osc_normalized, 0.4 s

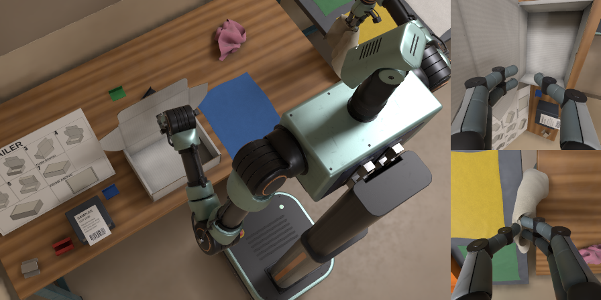R 456 -501 1025, 0 0 -100, -1 100 0, 0, tips 0 -17 144, 12 0 145, -12 0 146. L 418 287 1073, 34 0 -94, -94 1 -34, 24, tips 0 21 146, 12 -20 147, -12 -20 147. Base. Camera -160 546 2476, 28 -25 -93, -54 -84 6

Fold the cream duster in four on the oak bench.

[-0.001, -0.116, -0.218, 0.000, 0.000, 0.000, 1.00, 0.000, 0.000, 0.000, 0.000, 0.000, 0.000, 0.000, 0.000, 0.000, 0.000, 0.000, 0.000, 0.000, 0.000, 0.000, 0.62, 0.000, 0.000, 0.000, 0.000, 0.000, 0.000, 0.000, 0.000, 0.000, 0.000, 0.000, 0.000]
